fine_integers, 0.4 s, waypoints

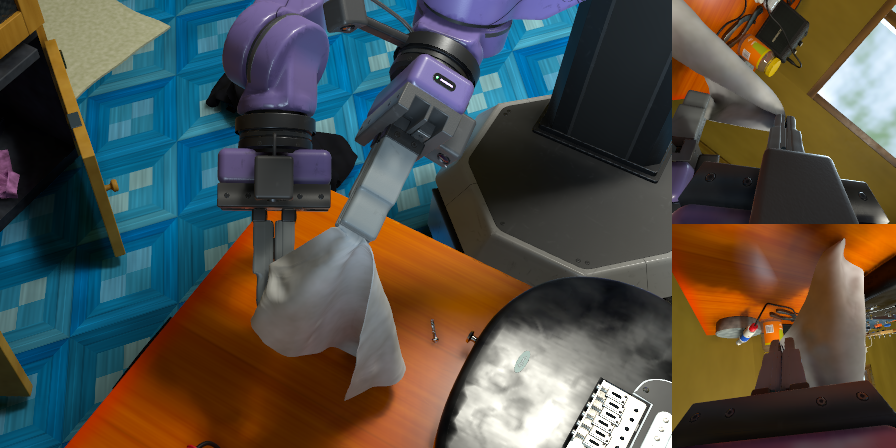R 809 -119 842, 72 43 -55, -53 85 -3, 5. L 782 -54 963, 96 9 -25, 19 46 87, 2. Camera 1127 122 1480, -52 -30 -80, -52 86 2
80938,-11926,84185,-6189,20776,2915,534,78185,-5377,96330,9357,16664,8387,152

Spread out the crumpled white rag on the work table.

80465,-16327,88278,-10207,21214,-2006,0,79055,-5347,96013,11142,15211,6676,0
